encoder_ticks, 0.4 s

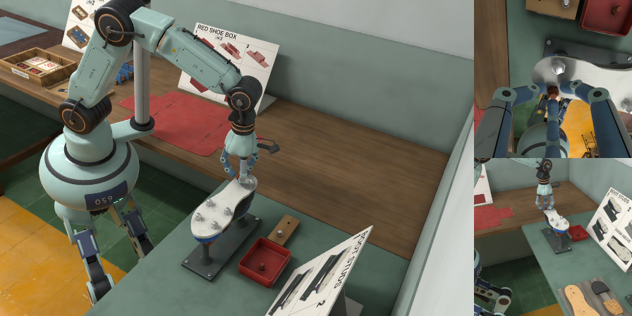R joints -34 17 93 -7 61 124, 404 273 175, 0 0 -100, 5 -100 0, 24, tips 0 -20 147, 17 10 147, -17 10 146. Torso joints 175. Camera 1125 -283 915, -64 48 -60, 57 82 5
1656,2238,3108,1966,2743,3462,24,0,-20,147,17,10,147,-17,10,146,175

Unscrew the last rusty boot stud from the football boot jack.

1656,2239,3108,1966,2744,3524,22,0,-18,147,15,9,147,-15,9,147,175
